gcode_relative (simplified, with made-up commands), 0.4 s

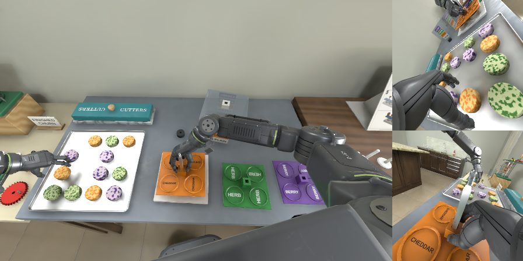R 390 -28 72, -43 13 -89, 26 97 2, 22, tips 14 21 104, 20 55 106, 5 55 105, -9 36 47, -18 35 43. L 510 429 52, 13 5 -99, -35 94 0, 74, tips 12 4 104, 20 -82 105, 5 -83 105, -8 -34 55, -18 -33 50. Base. Camera 126 -17 655, 58 -14 -80, -24 -97 0

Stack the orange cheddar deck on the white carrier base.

T1 G91 G1 X1.7 Y-0.4 Z3.4 A0.0 B0.0 C0.0 S8.7
T1 M100 (thumb) -3.4 -30.0 10.8
T1 M100 (index) 2.0 13.8 5.0
T1 M100 (middle) 0.9 11.5 5.5
T2 G91 G1 X-0.2 Y0.2 Z-15.2 A-0.1 B0.1 C-2.5 S62.5
T2 M100 (thumb) -0.1 -6.9 0.0
T2 M100 (index) 0.0 5.2 0.0
T2 M100 (middle) 0.0 5.2 0.0
